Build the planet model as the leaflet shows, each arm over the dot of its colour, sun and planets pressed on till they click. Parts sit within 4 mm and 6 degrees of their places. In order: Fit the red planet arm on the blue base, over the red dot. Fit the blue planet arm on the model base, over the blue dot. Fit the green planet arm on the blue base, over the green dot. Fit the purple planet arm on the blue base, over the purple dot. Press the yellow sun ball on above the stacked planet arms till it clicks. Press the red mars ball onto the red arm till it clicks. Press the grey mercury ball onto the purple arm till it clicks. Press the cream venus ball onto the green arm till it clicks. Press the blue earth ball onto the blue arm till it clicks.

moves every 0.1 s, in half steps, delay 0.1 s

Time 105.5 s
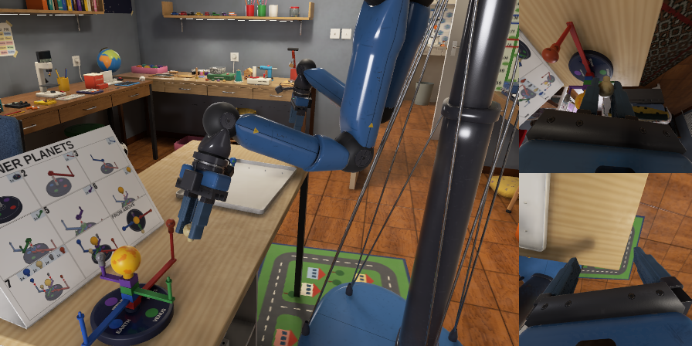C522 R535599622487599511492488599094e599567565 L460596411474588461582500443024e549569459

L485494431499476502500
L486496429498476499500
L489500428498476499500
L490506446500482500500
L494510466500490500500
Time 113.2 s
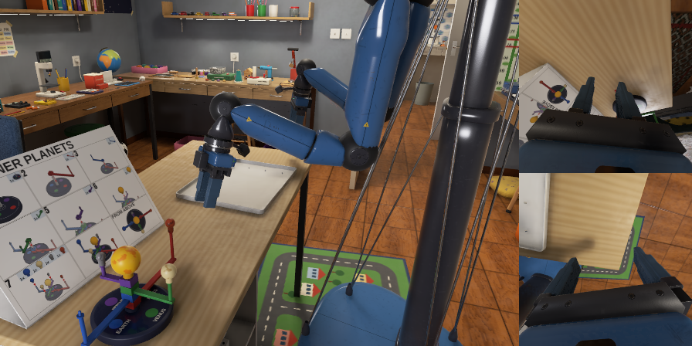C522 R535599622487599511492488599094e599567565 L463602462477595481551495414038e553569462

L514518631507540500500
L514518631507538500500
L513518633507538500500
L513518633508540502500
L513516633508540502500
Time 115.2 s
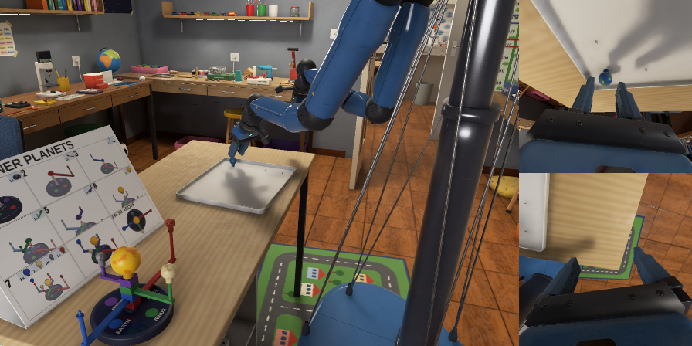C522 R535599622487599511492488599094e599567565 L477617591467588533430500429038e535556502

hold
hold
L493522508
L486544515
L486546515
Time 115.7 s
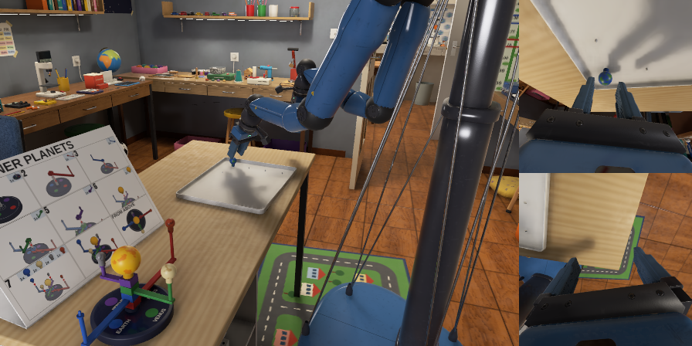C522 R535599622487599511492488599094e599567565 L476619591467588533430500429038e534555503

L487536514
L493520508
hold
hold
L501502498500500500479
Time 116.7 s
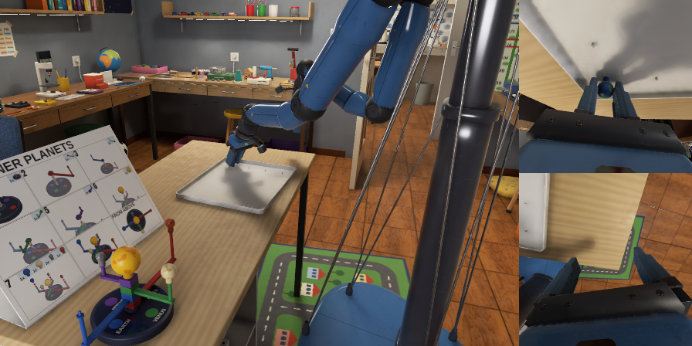C522 R535599622487599511492488599094e599567565 L473626594467588533430500429027e530551508

hold
hold
L500478500
L497454494
L491446464500498500500
L486450434500496500500
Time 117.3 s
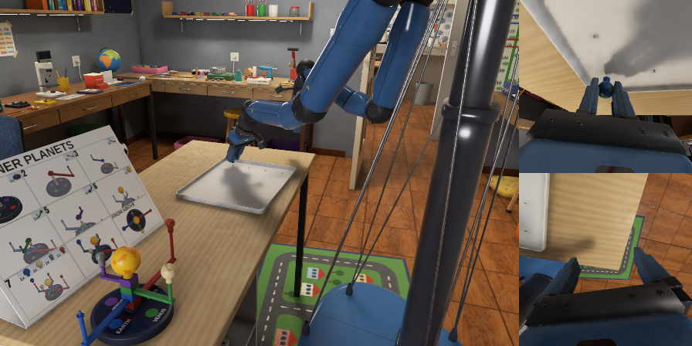C522 R535599622487599511492488599094e599567565 L473621593467588533430500429026e531553506

L479464405500494500500
L473478384500492500500
L470486376500492500500
L471486374498492499500
L471486374498492499500
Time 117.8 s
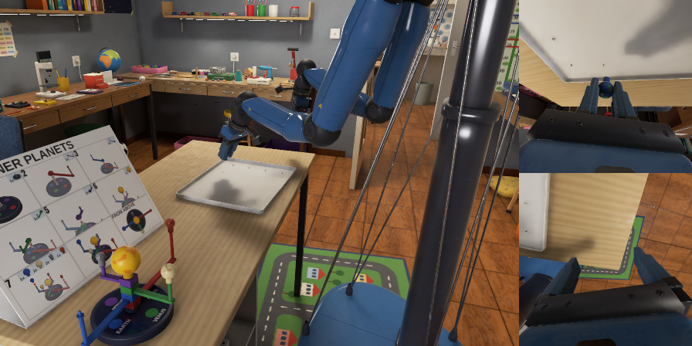C522 R535599622487599511492488599094e599567565 L467611567465588532434501425026e537563486

L472486377500492500500
L470486376499492502500
L471486374497492501500
L471486374498492499500
L471486374500492500500
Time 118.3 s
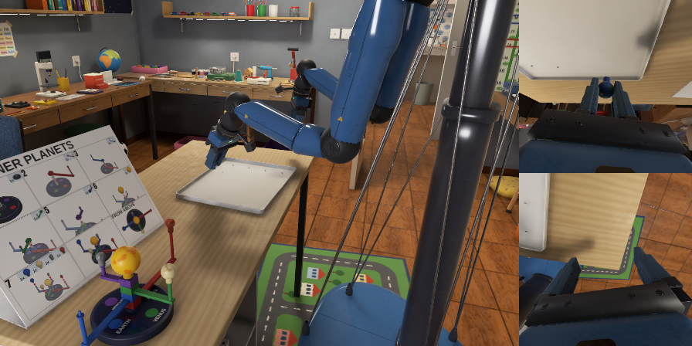C522 R535599622487599511492488599094e599567565 L460606532463588529439501421026e545568469

L471486374499492502500
L470486376497492501500
L470486376498492499500
L471486374500492500500
L471486374499492502500
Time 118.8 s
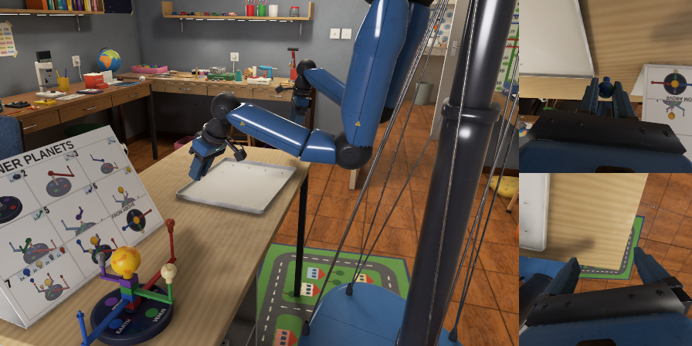C522 R535599622487599511492488599094e599567565 L452600498461588527445501417026e550569463

L471486374497492501500
L471486374498492499500
L470486376498492499500
L471486374498492499500
L471484374498492499500
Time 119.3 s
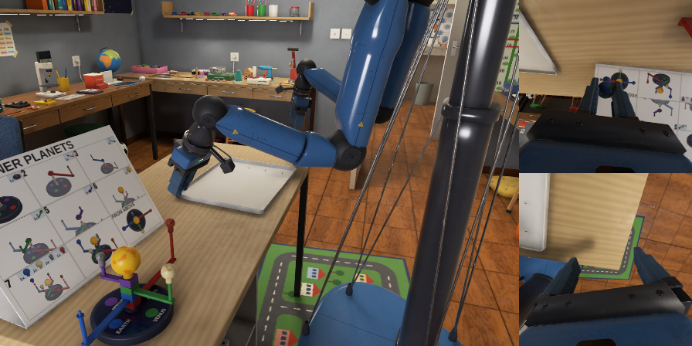C522 R535599622487599511492488599094e599567565 L445596463459588524451501413026e544568459

L471484374499492502500
L471484374499492502500
L473484375498492499500
L473484375498492499500
L472484377500492500500
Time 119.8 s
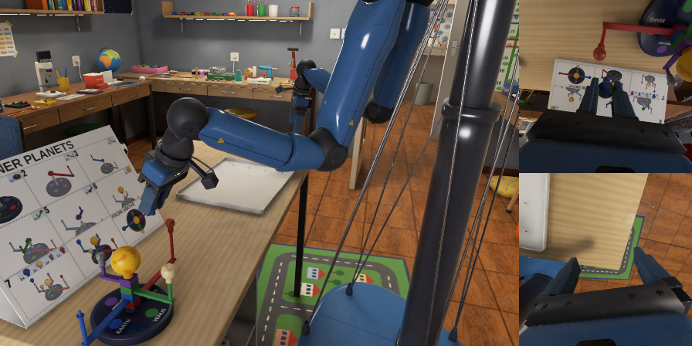C522 R535599622487599511492488599094e599567565 L437591429458588521457500410026e531564449

L473484380500492500500
L476486386497492501500
L478488399497492501500
L482488415
L484492428500496500500
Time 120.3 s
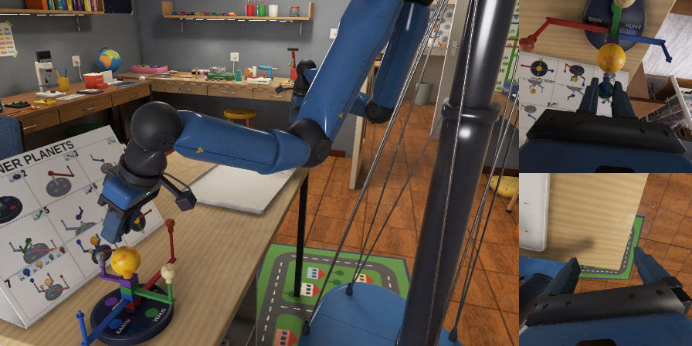C522 R535599622487599511492488599094e599567565 L430586396457588518463500407026e518555432

L483498423500494500500
L480506412498494499500
L483526418498494499500
L486544436
L492548463499496502500
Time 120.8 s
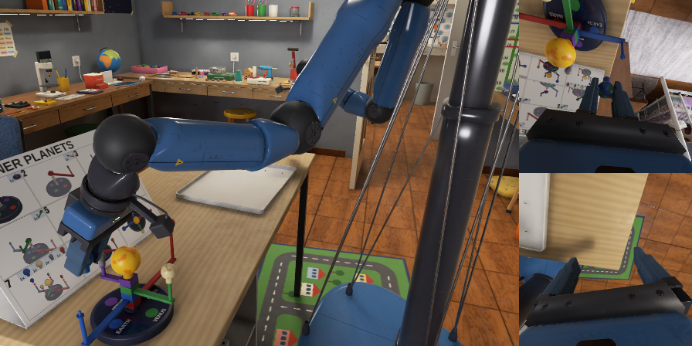C522 R535599622487599511492488599094e599567565 L425587374456589516467501406026e510543418

L497542485
L502526497
L502510501
hold
hold
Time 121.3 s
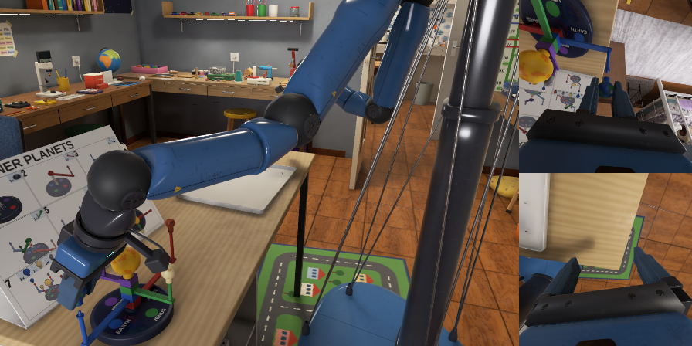C522 R535599622487599511492488599094e599567565 L425596369455588515469500405026e509540415

L497514501
L496526502503500499500
L497524501
L498516499503500499500
L498510496504500498500
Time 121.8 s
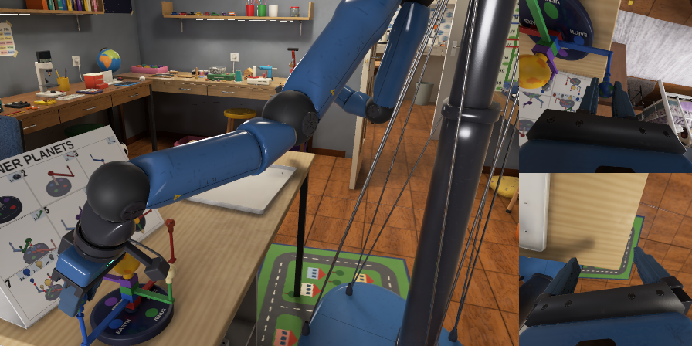C522 R535599622487599511492488599094e599567565 L424600369456588516468502405026e508538414

L499512497505500499500
L501514498505500499500
L502514501
L500508500
hold
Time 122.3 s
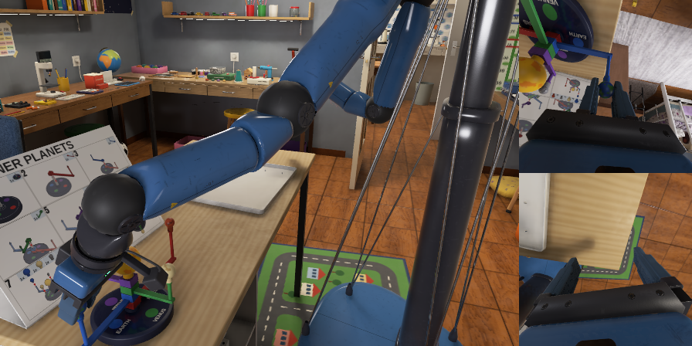C522 R535599622487599511492488599094e599567565 L424602369457588519469505405026e505534411

hold
L500514507503500499500
L502522513
L504526516504502498500
L507528520505502496500
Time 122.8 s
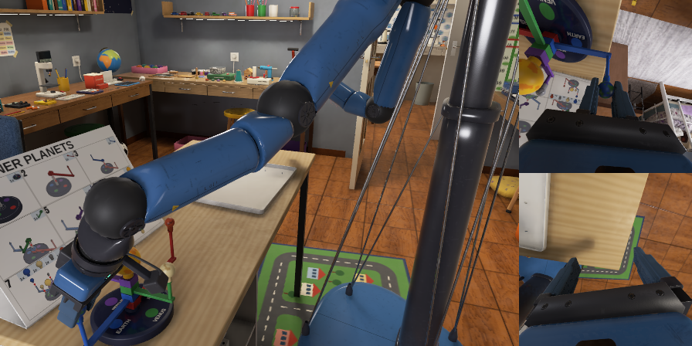C522 R535599622487599511492488599094e599567565 L424603368456588519469505405026e505534411

L507528520
L507530523506502494500
L507530523
L508532526
hold
hold
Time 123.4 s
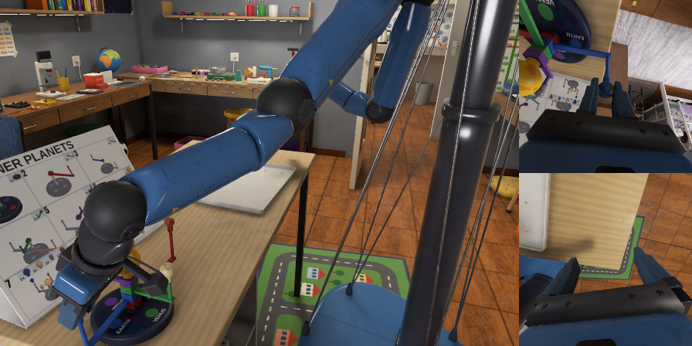C522 R535599622487599511492488599094e599567565 L423604368456588519469505405026e505533411

L507524520
L505516515
L503508511
L502502508501502498500
L503492511492502502500
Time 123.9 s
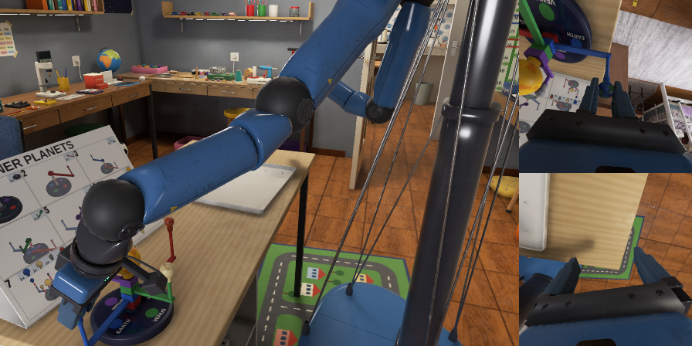C522 R535599622487599511492488599094e599568565 L423604368457588520469506405026e504532410

L504484514486502504500
L505490512491500504500
hold
hold
L501504503501502498500
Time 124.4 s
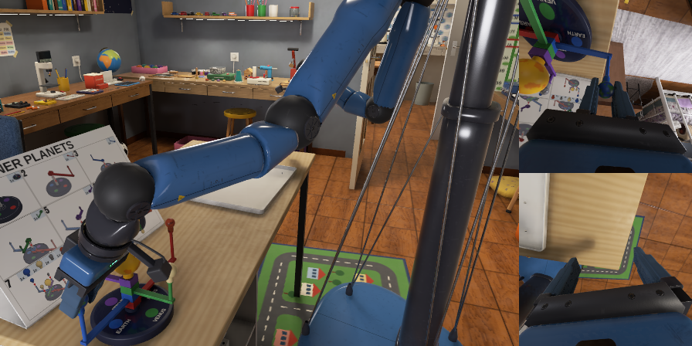C522 R535599622487599511492488599094e599567566 L424600370454588513469498405026e509541416

hold
hold
L500506500504500498500
L501510498506500497514
L501508498
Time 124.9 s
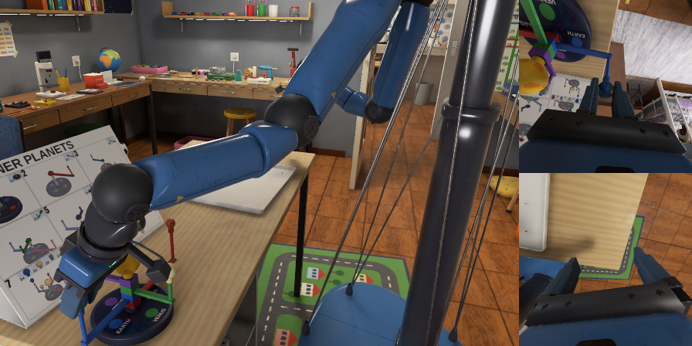C522 R535599622487599511492488599094e599567565 L424601370455588514469499405026e508540415

hold
hold
hold
hold
hold
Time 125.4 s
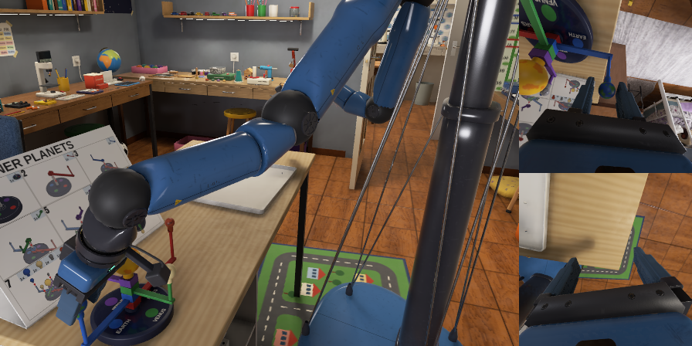C522 R535599622487599511492488599094e599567565 L424602370456588516468501405040e508538414

hold
hold
L509484496
L518466492
L520466493
L517472498
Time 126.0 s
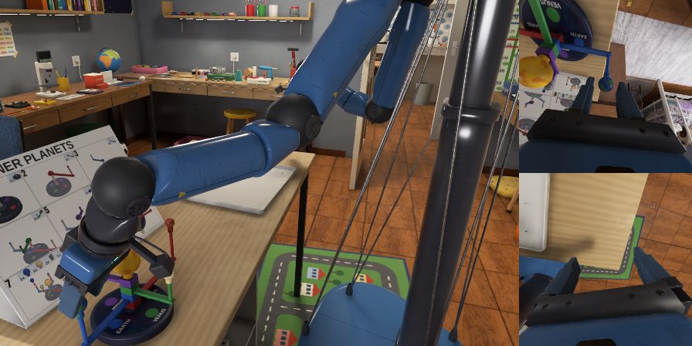C522 R535599622487599511492488599094e599567565 L427597368456588515469501405040e509540415

L523468509
L532460516
L541450521
L545444522
L540454519
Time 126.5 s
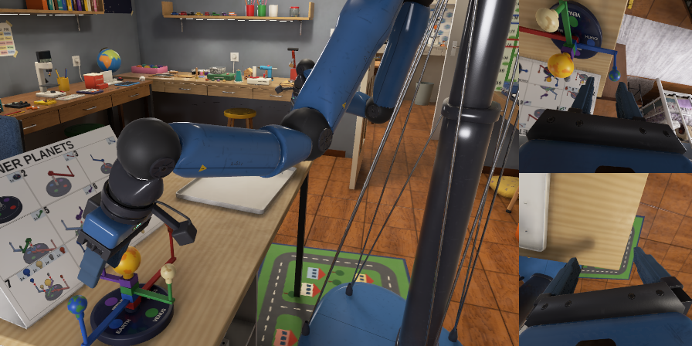C522 R534599622487599511492488599094e599567565 L435584372456588515469501405040e515547419

L527470513503502499500
L512486507
hold
hold
L500502500
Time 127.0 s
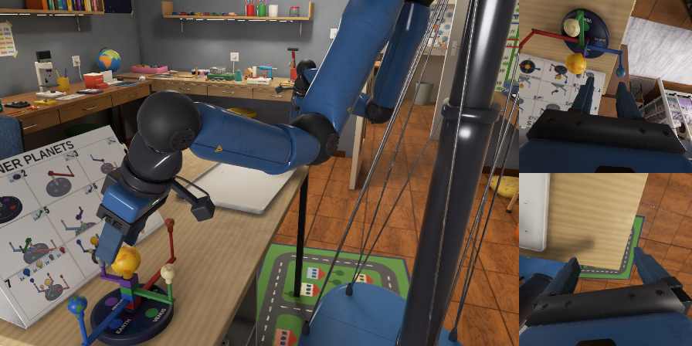C522 R535599622487599511492488599094e599567565 L440578374456588516468502405040e519550421

hold
hold
hold
hold
hold
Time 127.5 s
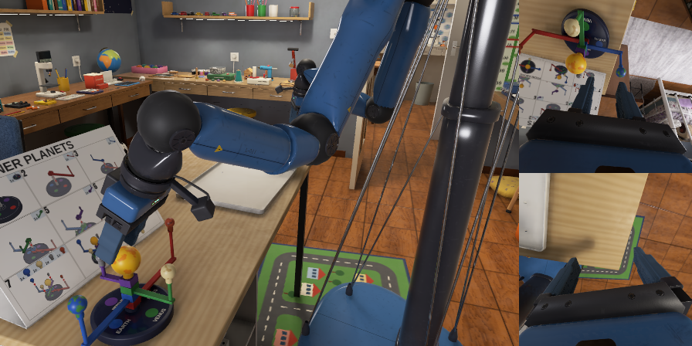C522 R535599622487599511492488599094e599567565 L440578374456588517468502405040e519550420

hold
hold
hold
hold
hold
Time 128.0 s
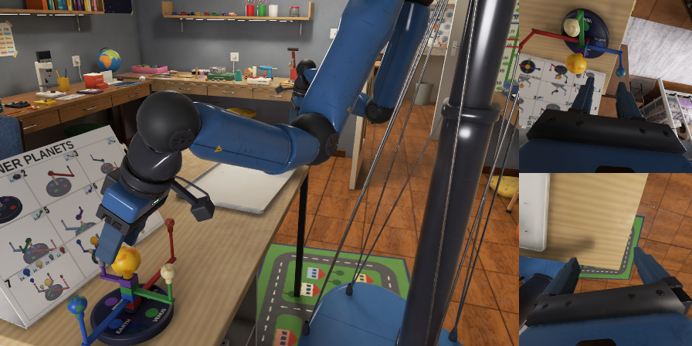C522 R535599622487599511492488599094e599567565 L440578374456588517468502405040e519550420

done
